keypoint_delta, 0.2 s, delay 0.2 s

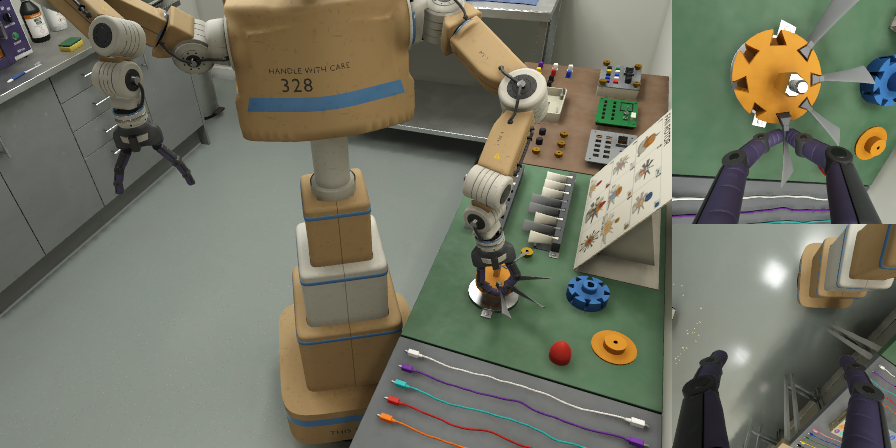R -430 642 952, 0 100 0, 99 0 11, 126, tips 0 -74 146, 0 74 147. L 303 951 886, 23 97 -3, 97 -23 -6, 0, tips 0 8 145, 0 -6 146. Base. Camera 1809, -5 63 77, 100 8 0

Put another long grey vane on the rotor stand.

R500500500 L500510500504499500495501500t500478486i500534477 B500500500
